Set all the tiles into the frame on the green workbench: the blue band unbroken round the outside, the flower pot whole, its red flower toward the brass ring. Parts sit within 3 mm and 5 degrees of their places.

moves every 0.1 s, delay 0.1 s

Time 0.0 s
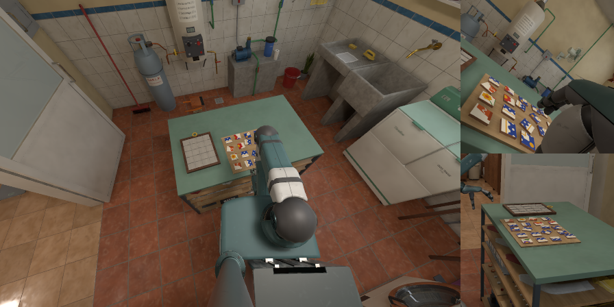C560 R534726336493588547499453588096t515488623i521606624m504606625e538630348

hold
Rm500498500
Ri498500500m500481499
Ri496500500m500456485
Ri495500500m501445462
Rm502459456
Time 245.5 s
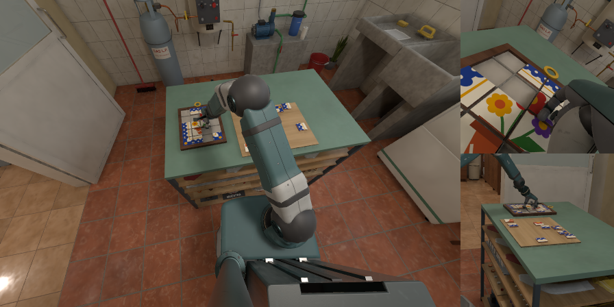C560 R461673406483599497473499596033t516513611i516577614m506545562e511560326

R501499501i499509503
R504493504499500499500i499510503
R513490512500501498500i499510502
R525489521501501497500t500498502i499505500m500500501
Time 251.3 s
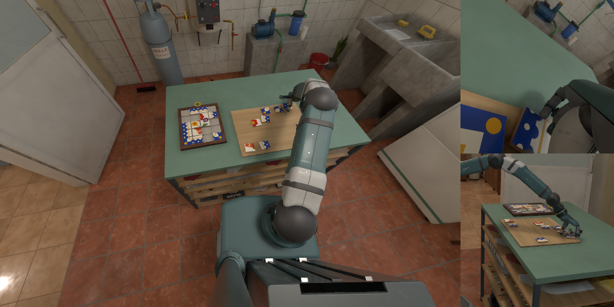C560 R592676443497600501533500595030t515516609i516578609m506543573e566579341

R501501499504514510500m500500498
R501501499505514509500
R501501500505514509500
R501501499506514509500
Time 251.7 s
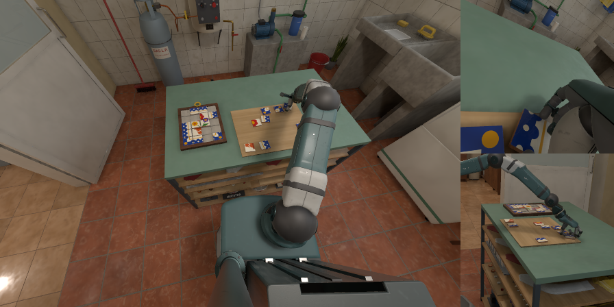C560 R592676443485598509551500586030t515516609i516577609m506543571e566577340

R501501499507514509500
R502501499507514509500
R502502499507513509500
R501502499507512509500
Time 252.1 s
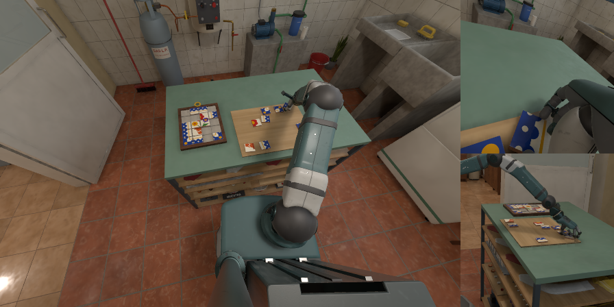C560 R592675443476595521565500576030t515515609i516577609m506543571e567576340

R501501499507510507500
R501501499505507505500i500499500
R500500500501501501500t500501500
R500498501496495496500t500500499i500500499
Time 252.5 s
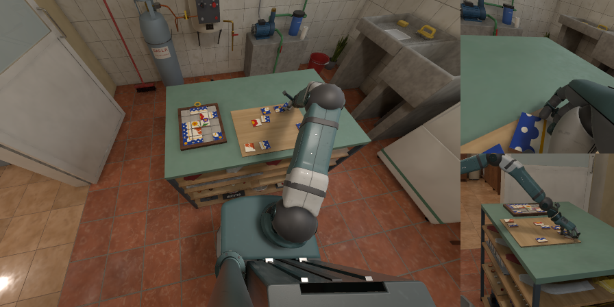C560 R592675443472591530573500569030t515515609i516578609m506543571e567575339

R499497501494491494500i500499500
R499496502494491494500
R499497501496494496500
Ri499501501m500500501
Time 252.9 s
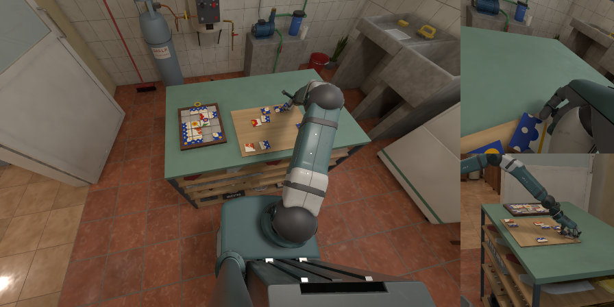C560 R592674443476595520565500576029t515515608i516577609m506543571e566575339

R500501500i499502501m500500502
R500503500t500499500
R500504500i500502500m500500502
hold
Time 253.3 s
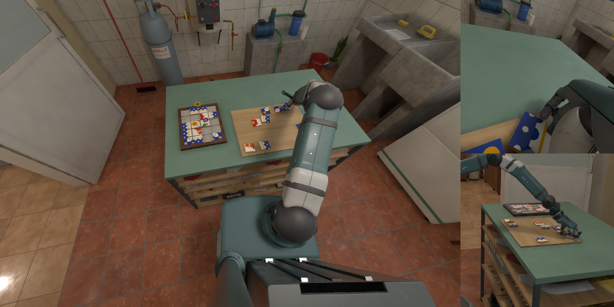C560 R592675443476595520564500576031t515515608i515579610m506543573e566576340

hold
Rt501499500i501496498
hold
Ri500496498
Rt500504500
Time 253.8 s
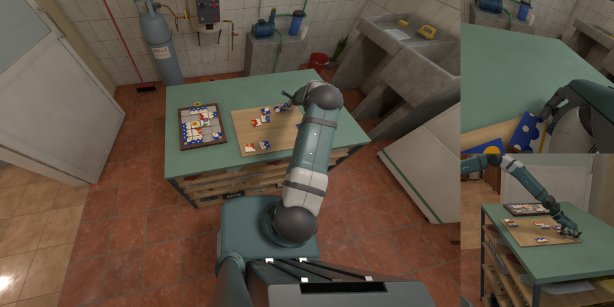C560 R592675443476595520564500576031t516514608i516576608m506543574e566576340

Rt500505499i500499500m500500499
Rt500506498i500498499m500500498
hold
Ri501496498m500500498
Rt500505499i501495499
Ri501494499m500500498
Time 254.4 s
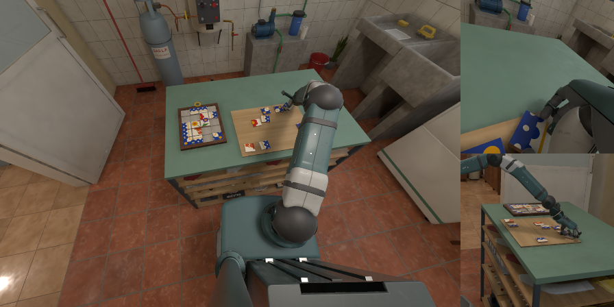C560 R592675443476595520564500576029t516516607i516577608m506543571e566576340

Rt500506498i501493498
R500499500
hold
R500498500t500507498i501491497m500501499
R500497500
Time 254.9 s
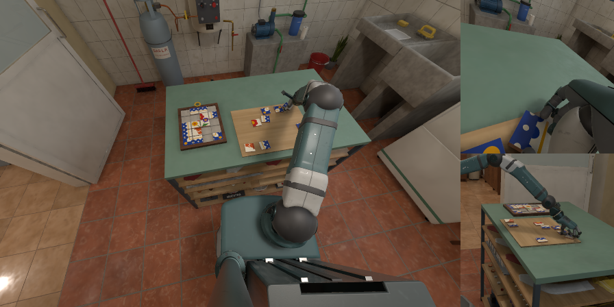C560 R592675443476595520564500576028t516517607i516578608m506543570e566576339

R500496500t500508498i501490497m500500499
R497492501t500509498i502489497m500500499
R491488502500499500500
R478489505500496500500t500510497i502488496m500500499
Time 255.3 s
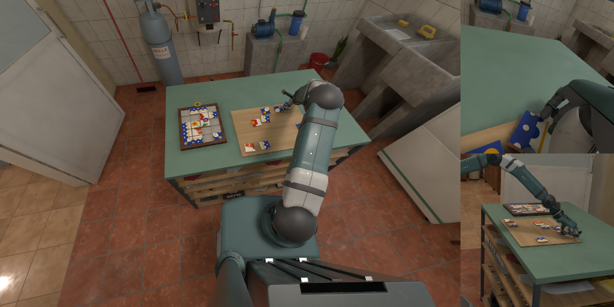C560 R591673444476595520564500577029t516517608i516577608m506544569e565574339

R464492509500494500500t500511497m500500499
R452494511500492500500
R447495511500492500500t500512497i502487496m500500498
R445497509500491500500
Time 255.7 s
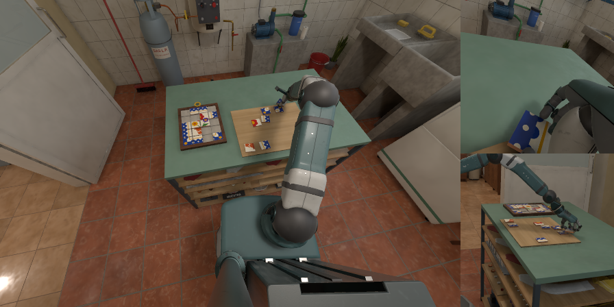C560 R575669447475595518557500582029t516517608i517577608m506544568e558572340

R444497508500491500500t500514496i502486495
R444498506500491500500
R443498504500492500500t501515496i502484495m500501499
R443498502500492501500i502484494
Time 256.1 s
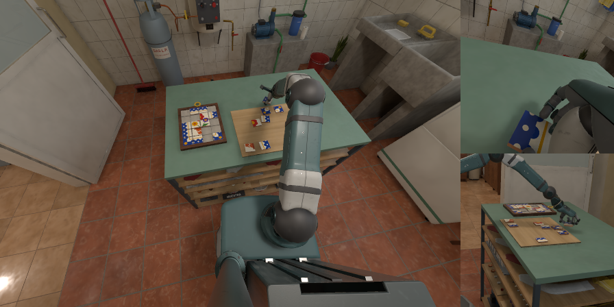C560 R553668450473595515546500589029t516517608i517577608m506544566e549572341

R443498501500491500500t501516495i502483494m500500498
R443499499500491500500t500517495
R443499498500491500500
R443499495500492500500t500518494i502482493m500501499
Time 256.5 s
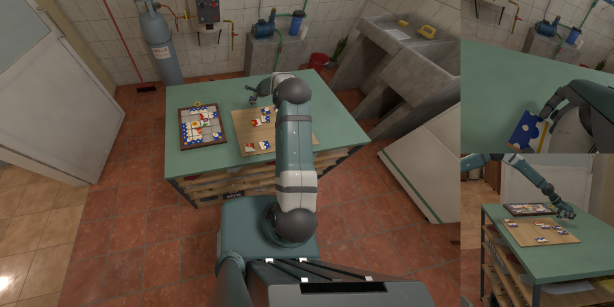C560 R530668449471595511535500594029t516517608i517577608m506544564e539572341

R443499494500492500500
R444500492500492500500
R444500490500491500500
R445500488500491500500
